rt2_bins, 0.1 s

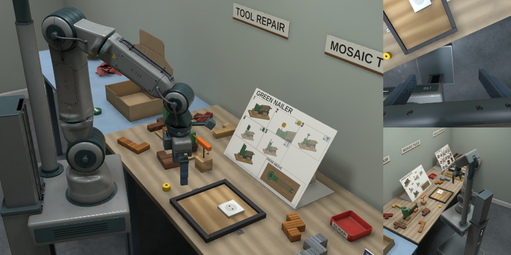R 321 -165 255, 0 0 -100, 0 -100 0, 110. Base. Camera 120 -1236 980, 19 86 -48, 98 -21 0

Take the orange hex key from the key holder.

0 128 128 128 128 128 128 0 132 128 134
